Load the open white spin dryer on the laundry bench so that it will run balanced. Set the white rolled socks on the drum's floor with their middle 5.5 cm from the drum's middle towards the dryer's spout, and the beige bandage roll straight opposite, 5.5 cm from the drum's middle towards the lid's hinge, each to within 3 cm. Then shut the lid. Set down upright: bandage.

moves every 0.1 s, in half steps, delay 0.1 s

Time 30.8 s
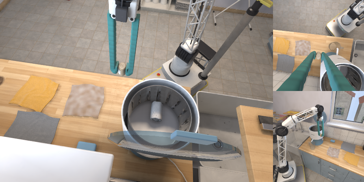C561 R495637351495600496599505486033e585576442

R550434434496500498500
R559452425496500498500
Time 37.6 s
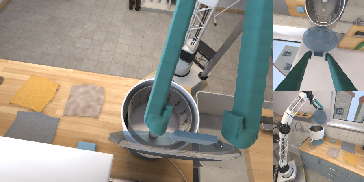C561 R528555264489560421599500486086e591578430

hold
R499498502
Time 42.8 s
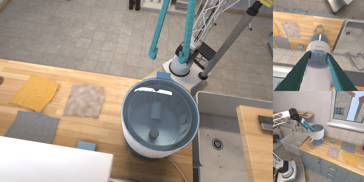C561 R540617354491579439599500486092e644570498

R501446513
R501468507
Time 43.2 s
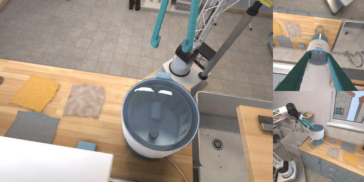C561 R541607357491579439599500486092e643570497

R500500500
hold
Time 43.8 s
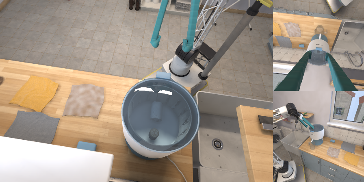C561 R541607357491579439599500486092e643570496

hold
hold
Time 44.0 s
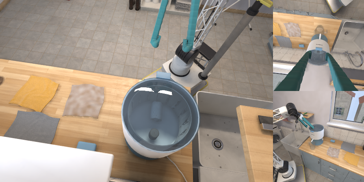C561 R541607357491579439599500486092e643570496

done
